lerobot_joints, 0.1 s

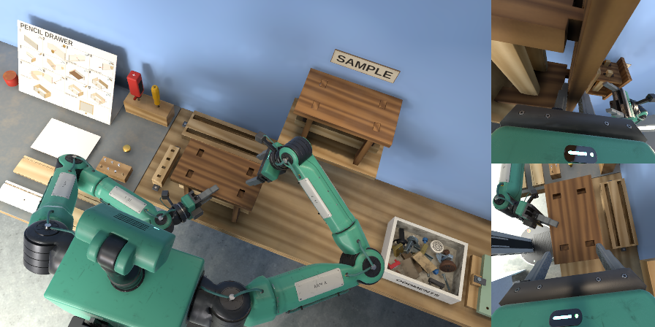R joints 78 56 -57 114 -74 88 -27, 517 -201 320, 3 47 -88, 100 -6 1, 89. L joints 54 25 -98 128 -39 -69 -3, 466 -85 181, 81 -58 1, -1 0 100, 20. Torso joints 685. Base. Camera -134 -253 1541, 48 6 -88, 29 -95 9
{"right_j1.pos": 78.0, "right_j2.pos": 55.9, "right_j3.pos": -57.1, "right_j4.pos": 114.3, "right_j5.pos": -73.6, "right_j6.pos": 88.3, "right_j7.pos": -26.9, "right_grip.pos": 81, "left_j1.pos": 54.4, "left_j2.pos": 24.8, "left_j3.pos": -97.8, "left_j4.pos": 127.7, "left_j5.pos": -39.1, "left_j6.pos": -68.6, "left_j7.pos": -2.8, "left_grip.pos": 18, "t1.pos": 684.8, "forward.pos": 0.0, "left.pos": 0.0, "turn_left.pos": 0.0}

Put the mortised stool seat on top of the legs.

{"right_j1.pos": 78.0, "right_j2.pos": 55.9, "right_j3.pos": -57.1, "right_j4.pos": 114.4, "right_j5.pos": -73.7, "right_j6.pos": 88.2, "right_j7.pos": -26.8, "right_grip.pos": 81, "left_j1.pos": 53.9, "left_j2.pos": 24.9, "left_j3.pos": -98.9, "left_j4.pos": 126.6, "left_j5.pos": -41.5, "left_j6.pos": -68.3, "left_j7.pos": -1.5, "left_grip.pos": 0, "t1.pos": 685.2, "forward.pos": 0.1, "left.pos": 0.1, "turn_left.pos": 0.0}
